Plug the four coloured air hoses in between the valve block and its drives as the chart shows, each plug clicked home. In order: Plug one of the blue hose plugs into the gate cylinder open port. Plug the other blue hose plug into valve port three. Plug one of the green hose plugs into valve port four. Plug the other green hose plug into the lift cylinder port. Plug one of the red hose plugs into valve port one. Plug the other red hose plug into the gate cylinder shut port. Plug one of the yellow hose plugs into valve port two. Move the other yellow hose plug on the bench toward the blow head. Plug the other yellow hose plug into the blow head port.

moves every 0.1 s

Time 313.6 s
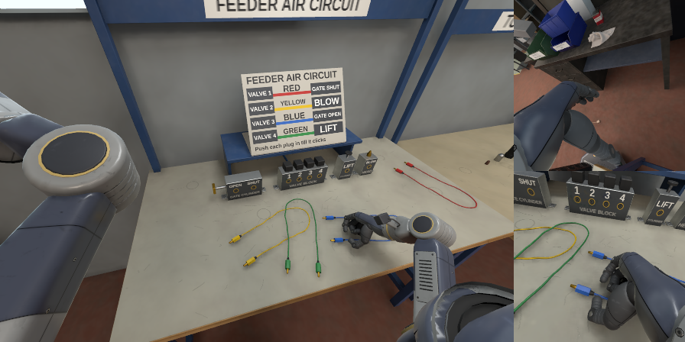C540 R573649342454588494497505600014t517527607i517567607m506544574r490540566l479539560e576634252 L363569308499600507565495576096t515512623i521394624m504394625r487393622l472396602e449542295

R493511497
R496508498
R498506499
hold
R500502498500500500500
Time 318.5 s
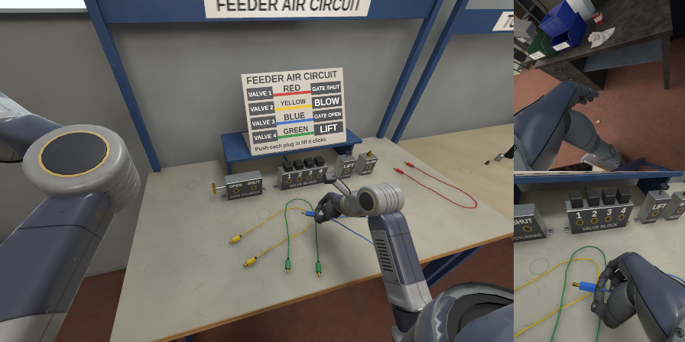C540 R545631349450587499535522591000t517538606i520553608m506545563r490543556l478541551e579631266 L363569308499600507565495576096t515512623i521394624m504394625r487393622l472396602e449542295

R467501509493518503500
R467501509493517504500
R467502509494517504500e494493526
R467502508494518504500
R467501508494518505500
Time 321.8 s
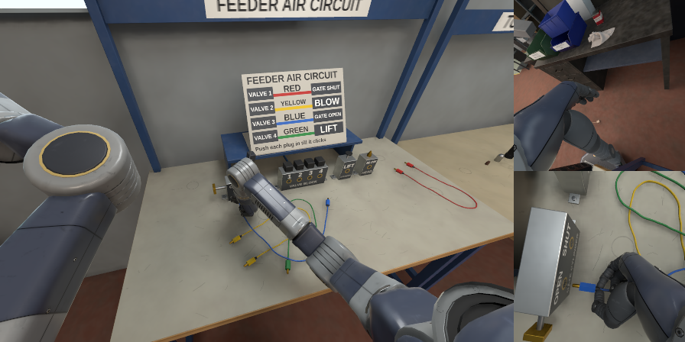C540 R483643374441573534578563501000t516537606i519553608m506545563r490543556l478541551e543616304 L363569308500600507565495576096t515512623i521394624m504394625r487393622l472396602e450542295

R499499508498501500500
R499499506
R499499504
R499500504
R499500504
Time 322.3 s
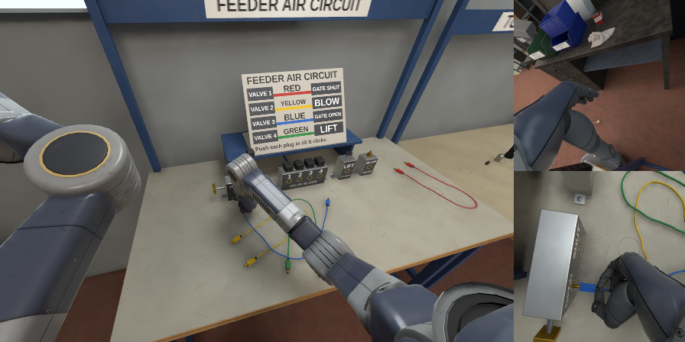C540 R482643377441573534577563500000t516537606i519553608m506545563r490543556l478541551e542613306 L363569308500600507565495576096t515512623i521394624m504394625r487393622l472396602e450542295

R499499503
R500498503i501494497
R500499503t502507497
Rt502508496i501492496
Ri502491495
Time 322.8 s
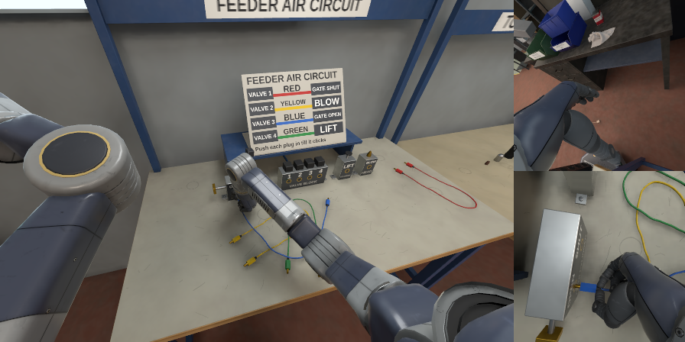C539 R482643378441573534578563499000t516538606i519553608m506545563r490543556l478541551e541613307 L363569308500600507565495576096t515512623i521394624m504394625r487393622l472396602e450542295

Rt503509495
Rt503510495i502490494
R500497503
R499497502
R499497504
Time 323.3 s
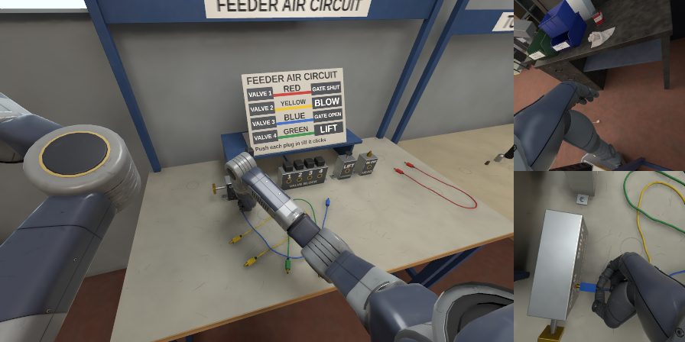C540 R482643379441573534578563499000t516538606i519553608m506545563r490543556l478541551e541612307 L363569308500600507565495576096t515512623i521394624m504394625r487393622l472396602e450542295

R499497506
R498497508
R497497510
R497497512
R498497512
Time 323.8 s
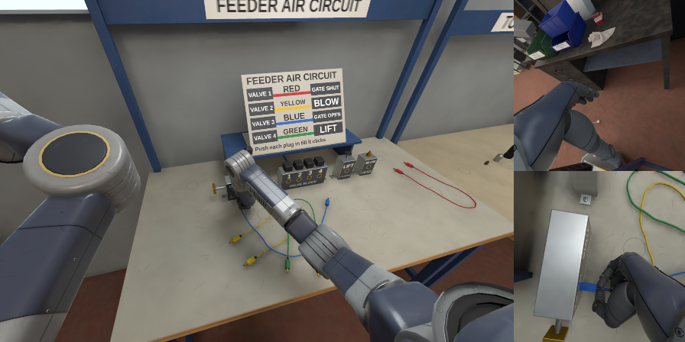C539 R481643381441574533578563499000t516539606i519554607m506545563r490543556l478541551e539610309 L363569309499600507565495576096t515512623i521394624m504394625r487393622l472396602e449542296

hold
hold
hold
R500497506
R501498502
R502499499
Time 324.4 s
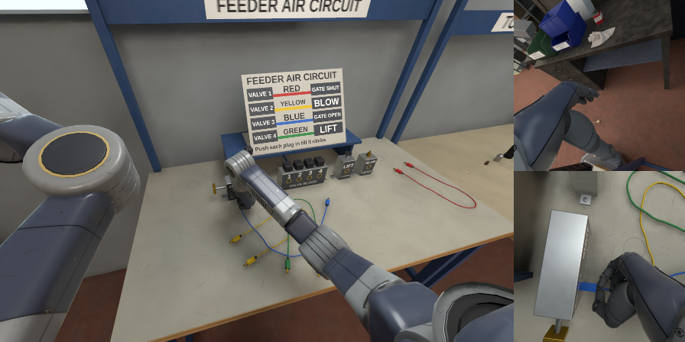C539 R481643381441573534577563499000t516539606i519554608m506545563r490543556l478541551e539611308 L363569309500600507565495576096t515512623i521394624m504394625r487393622l472396602e449542296

R502499496
R502499496
Rt502508496i501491495
Rt502505497i501494497
hold
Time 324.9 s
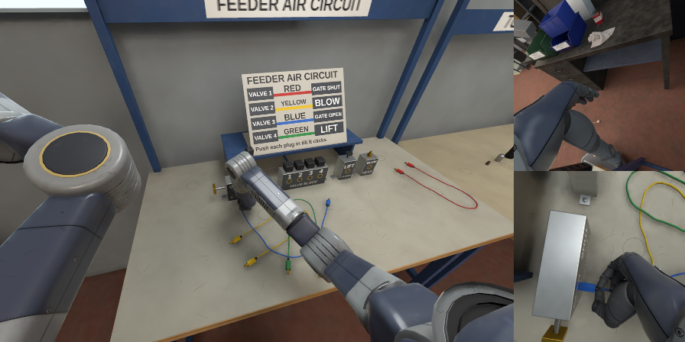C540 R482643379441573534577563500000t516538606i519553608m506545563r490543556l478541551e540612307 L363569308500600507565495576096t515512623i521394624m504394625r487393622l472396602e450542295

hold
R500499500t501502498i500499498m500500503r500499502l500499501
R500499502t501495501i499508499m500499506r500499503l501499503
R500499502t500490500i498513500m500499510r500498508l501498507
Rt501489501i498512500m500499508r500499505l500499504
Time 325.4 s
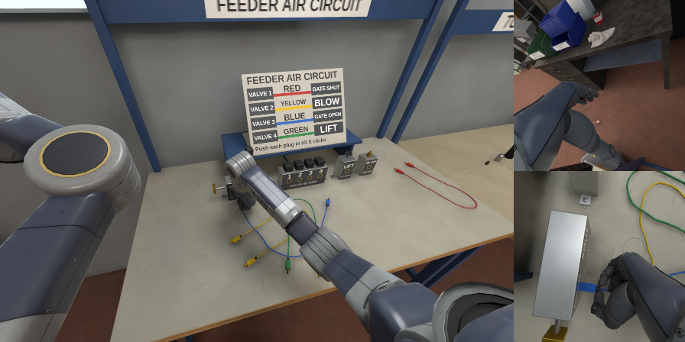C540 R482643380441573534578563500003t516534606i518561607m506544569r490541560l479540555e540611308 L363569308500600507565495576096t515512623i521394624m504394625r487393622l472396602e450542295

Rt501489501m500500505
R500499499t500496500r500500502l500500502
R501495496t500500499l501499503
R502490493t500502500r500500502l500500502
R504484488r500500502l500500501
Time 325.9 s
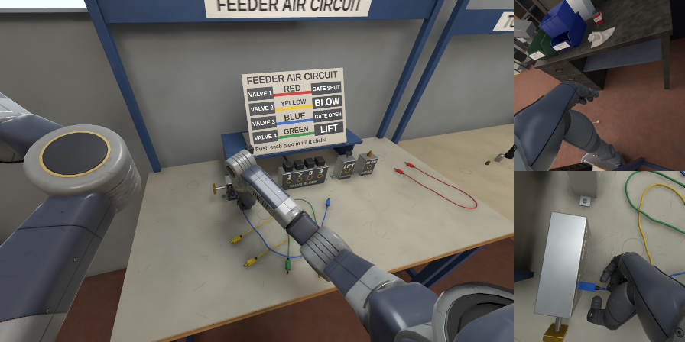C540 R482641379441573534577563500015t517526606i517568607m506544574r490541565l479539559e540611307 L363569308500600507565495576096t515512623i521394624m504394625r487393622l472396602e450542295

R505478482e506500501
R507472475e508501501
R508469470
R509469467
R509471467e505501499
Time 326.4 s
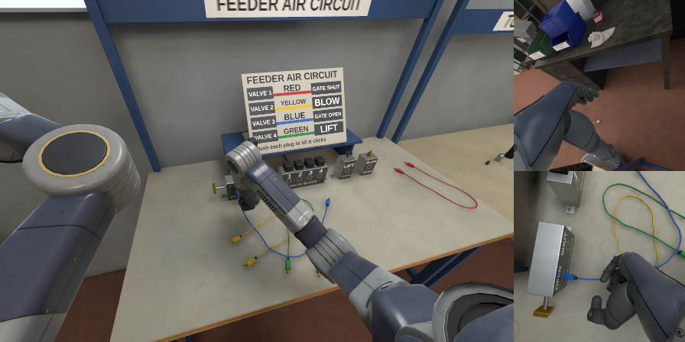C540 R485626366441573535577563500014t517526607i517568607m506544574r490541566l478539559e543613306 L363569308500600507565495576096t515512623i521394624m504394625r487393622l472396602e450542295

R507475471e516490509
R506480475e529477518
R507486480e529475517
R505490485e520480512
R502494491e510488507
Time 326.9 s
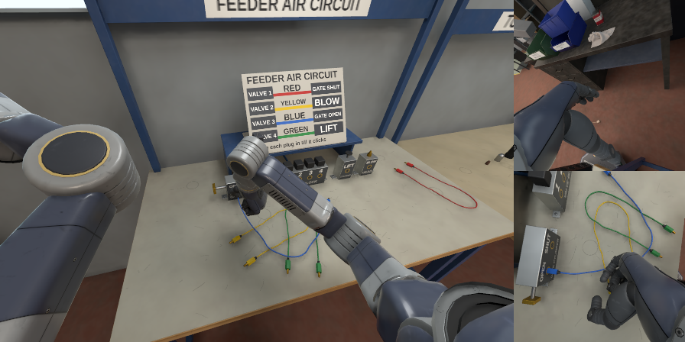C540 R488616353441573535577563500014t517526607i517568607m506544574r490541566l478539559e555604312 L363569308500600507565495576096t515512623i521394624m504394625r487393622l472396602e449542295

hold
hold
hold
B500500499
R501499499 B501497491
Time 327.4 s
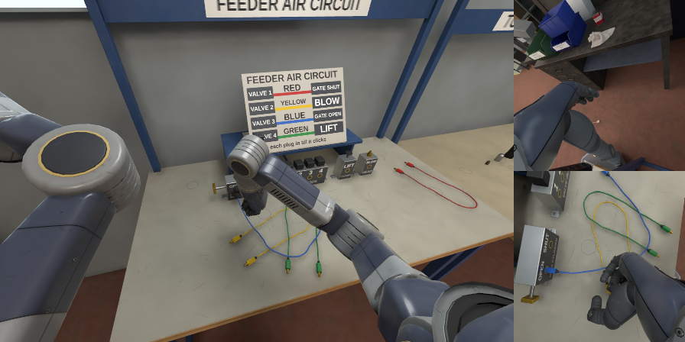C540 R488615353441573534577563500014t517526607i517568607m506544574r490541566l478539559e556603313 L363569308500600507565495576096t515512623i521394624m504394625r487393622l472396602e450542295

B501490476
B501482460
B502476447
B502473437
B502471433
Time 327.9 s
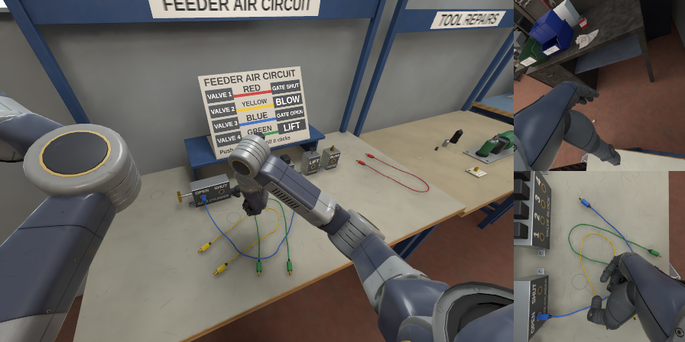C540 R489615353441573534577563499014t517526607i517568607m506544574r490541566l478539559e556603313 L364568308500600507565495576096t515512623i521394624m504394625r487393622l472396602e450541295

B501471434
B501474440
B501479450
B501485464
B501492480
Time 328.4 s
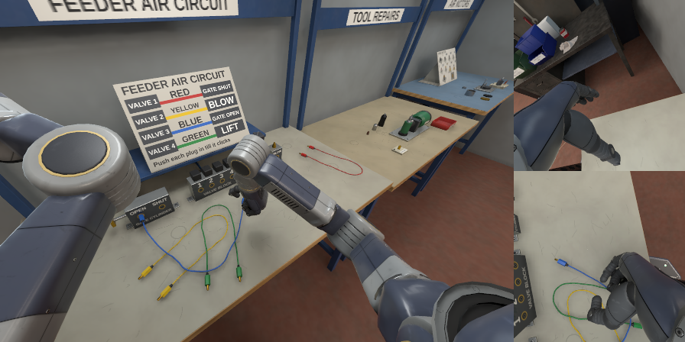C540 R488615353440573534577564500014t517526607i517568607m506544574r490541566l478539559e555603313 L363568308499600506565496576096t515512623i521394624m504394625r487393622l472396602e448542295

hold
hold
hold
hold
hold
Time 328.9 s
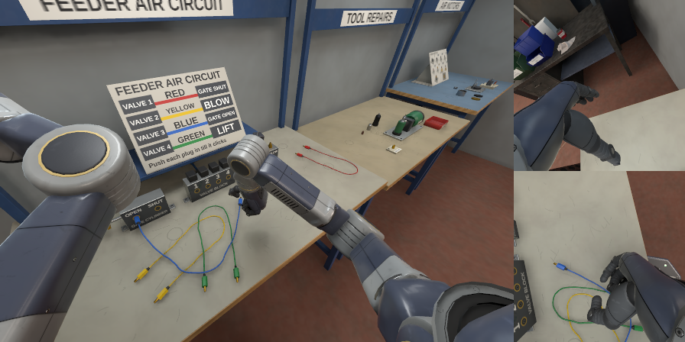C540 R489615353441573534578563500014t517526607i517568607m506544574r490541566l478539559e556603313 L363569308500600507565495576096t515512623i521394624m504394625r487393622l472396602e450542295

hold
hold
hold
hold
R499504502501500497500
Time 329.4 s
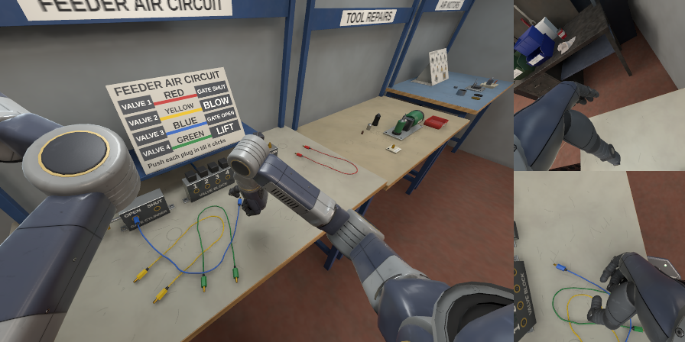C540 R488615353441573534577563500014t517526607i517568607m506544574r490541566l478539559e556603313 L363569308500600507565495576096t515512623i521394624m504394625r487393622l472396602e450542295

R499510506501501494500
R497516510502502490500
R496521513503502487500
R495524515503501486500
R494526515503501485500
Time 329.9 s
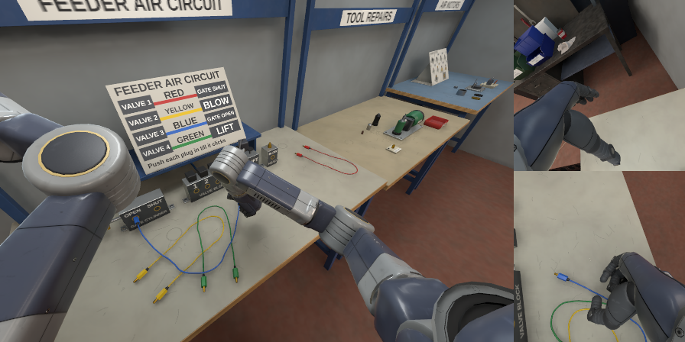C540 R487626359457582538588547500014t517526607i517568607m506544574r490541566l478539559e550601315 L363569308500600507565495576096t515512623i521394624m504394625r487393622l472396602e450542295

R494526515504502484500e478491504
R495526515504502484500e476490504
R495524516504501485500
R495522515503501486500
R496517513503500487500
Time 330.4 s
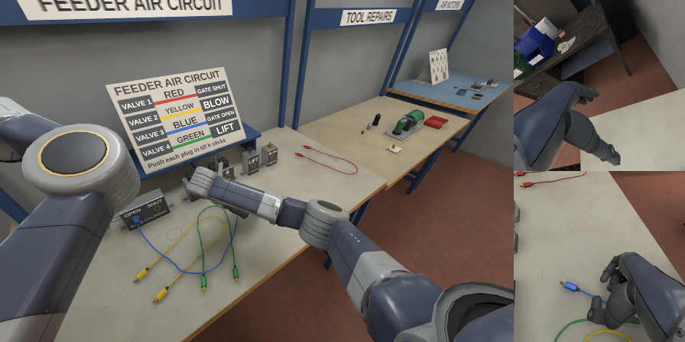C540 R485640369483588544598519499014t517526607i517568607m506544574r490541566l478539559e536596316 L363568308499600507565495576096t515512623i521394624m504394625r487393622l472396602e450541295

R497513510503500489500
R497510508502500492500
R498507505502500495500
R500503502501500497500
hold
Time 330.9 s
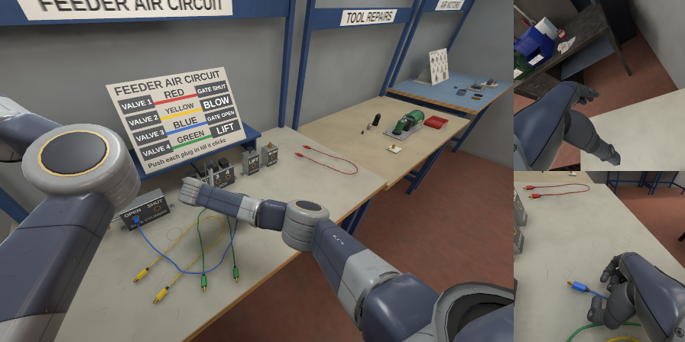C540 R484645373496588547600505500014t517526607i517568607m506544574r490541566l478539559e527595315 L363568308500600507565495576096t515512623i521394624m504394625r487393622l472396602e450541295

hold
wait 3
R502499499
hold
hold
hold
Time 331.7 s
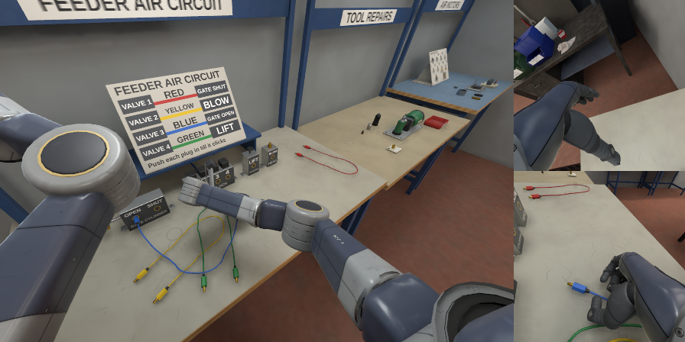C540 R484645373496588547600505500014t517526607i517568607m506544574r490541566l478539559e527595315 L363568308500600507565495576096t515512623i521394624m504394625r487393622l472396602e450541295

R501502502501501500500
R502505505
R502509508500502501500
R503512509500502501500
R502512507
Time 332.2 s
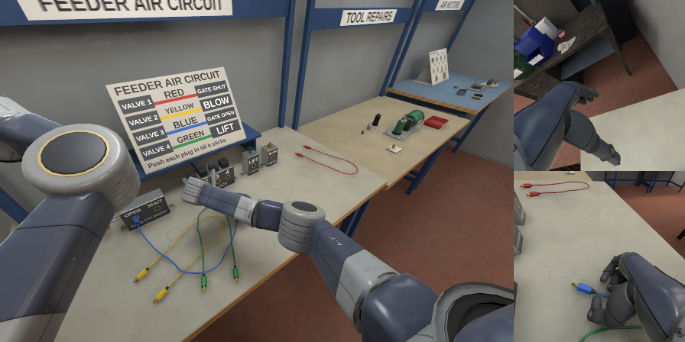C540 R485649377497588547600505497014t517526607i517568607m506544574r490541566l478539559e524595314 L363568308500600507565495576096t515512623i521394624m504394625r487393622l472396602e450541295

R502511505500501500500
R501508502
R501506501
Ri500500501
hold
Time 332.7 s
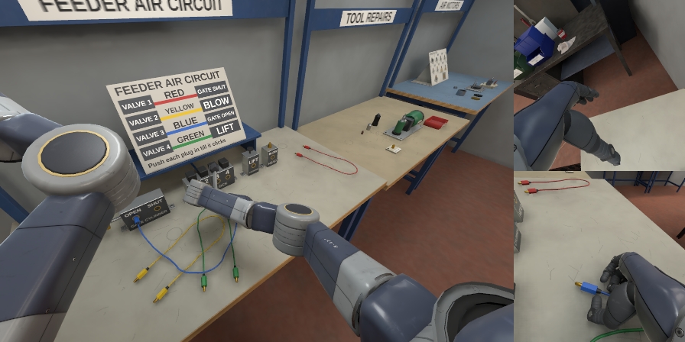C539 R485653379498588547600505496014t517527607i518567606m506544574r490541566l478539559e521595313 L363568308500600507565495576096t515512623i521394624m504394625r487393622l472396602e450542296

hold
Rt500504500i500498502
Rt500505500i500497502
Ri500497502
Ri500496501
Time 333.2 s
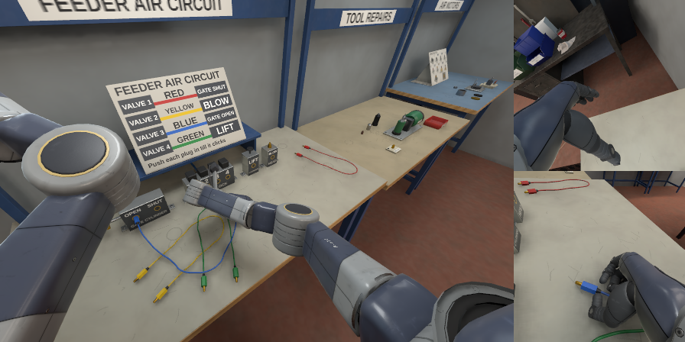C539 R485653379498588547600505496008t517531607i518564607m506544574r490541566l478539559e521595313 L363568308500600507565495576096t515512623i521394624m504394625r487393622l472396602e449542295

Rt500502500i500496501
Ri500496501
Rt500502500i500496501
Rt500503500i500496501
Rt500503500i500496501
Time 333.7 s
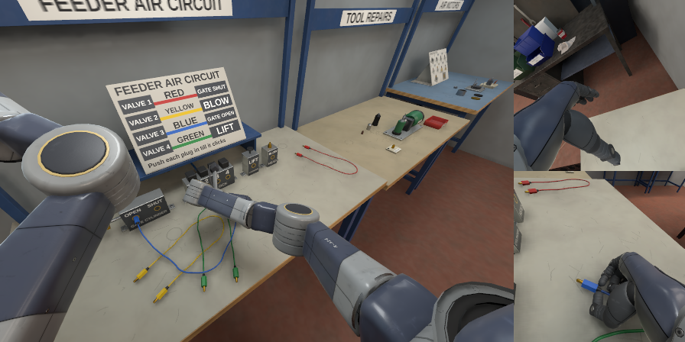C539 R485653379498588547600505496002t517534606i518558607m506544574r490541566l478539559e521595313 L363568308500600507565495576096t515512623i521394624m504394625r487393622l472396602e450542295

R500503498t500503500i500496501
Rt500501500i500502501
Rt500502498i500498499m500500499r500500499
Rt501506496i501494497m500500497r500500497l501500498
Rt501509495i502491496
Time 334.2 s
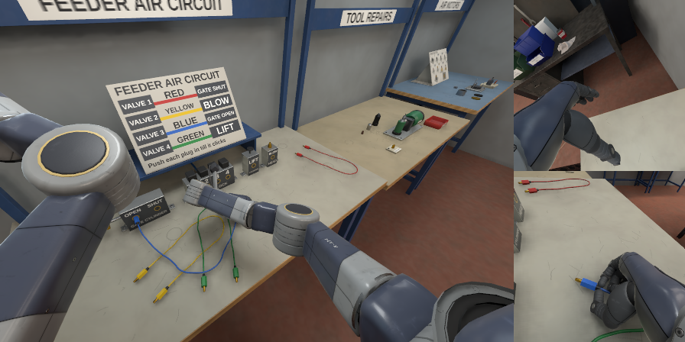C540 R485653379498588547600505496000t518537605i519555606m507544573r490541565l479539559e521595313 L363568308500600507565495576096t515512623i521394624m504394625r487393622l472396602e450541295

Rm500500497r500500497l501501497
Rm500500497r500500497
Ri500493497m500500497r500500497l500500498
Rm500500497r500500497l500500498
Rm500500497r500500497l500500498
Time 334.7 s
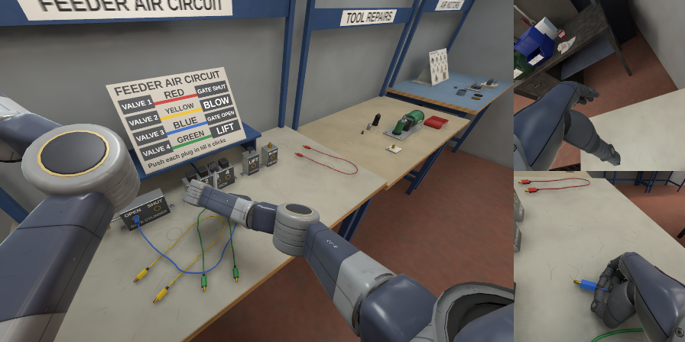C540 R485653379497588547600505496000t518538605i519554606m507544568r490541560l479540555e521595313 L363568308500600507565495576096t515512623i521394624m504394625r487393622l472396602e450541295

hold
R500498498t501508496m500500497r500501497l500501498
R499492499
R498482500t501507497i501493497m500501498l500501498
R497472501t501504499i501496499m500501498r499501499
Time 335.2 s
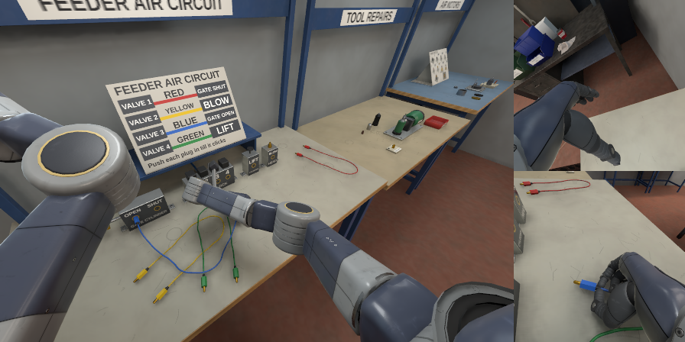C540 R484649379497588547600505496000t518538605i519554606m507544564r491541557l479541552e522594313 L363568308500600507565495576096t515512623i521394624m504394625r487393622l472396602e450541295

R496463502500499501500t500503499i500497499l500501499e501482507
R494456503500497502500r499502499e503479509
R494466503500493505500e511486509
R494482503499490509500
R496495503499488510500
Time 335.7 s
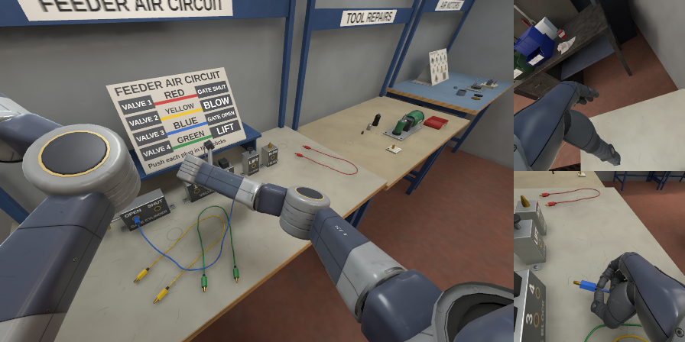C540 R481633381486588546599513505000t517537606i519554607m507545562r490543556l478542551e527587318 L363569308500600507565495576096t515512623i521394624m504394625r487393622l472396602e450542295

R497502503499486510500
R497505502498486510500
R496505502497487510500
R495506503497487510500
R495507505497487509500
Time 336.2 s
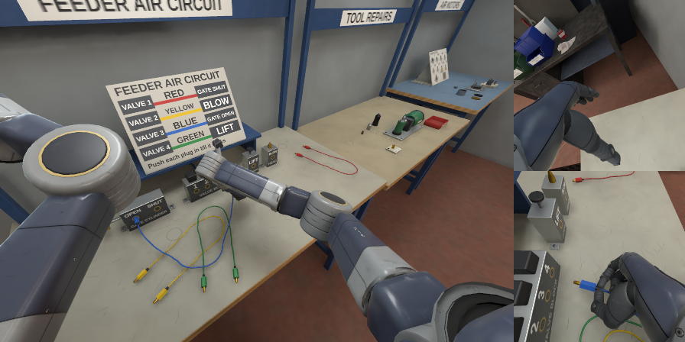C540 R477635383459584535590532529000t517537606i519554607m507545562r490543556l478542551e539593318 L363569308500600507565495576096t515512623i521394624m504394625r487393622l472396602e450542295

R494511506497488508500
R493514507497490507500
R494514507497493505500t501505498i501496498m500500501
R495512506498495504500t501506497i501495498
R497507503t501504498i501496499
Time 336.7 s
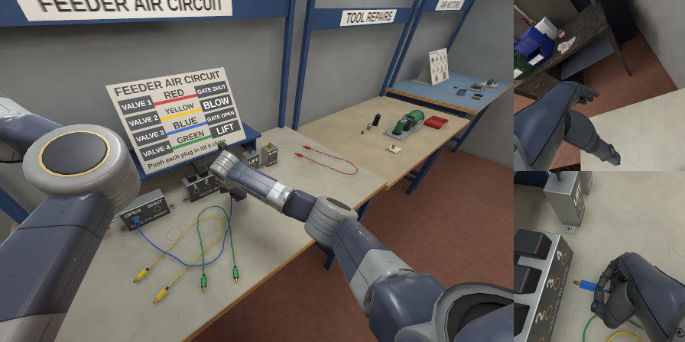C540 R472642386445580523580544541000t518537606i519554607m507545563r490543556l478542551e542596317 L363569308500600507565495576096t515512623i521394624m504394625r487393622l472396602e450542295

R499502500500499501500
hold
Rt500505498
hold
R500500501500499500500
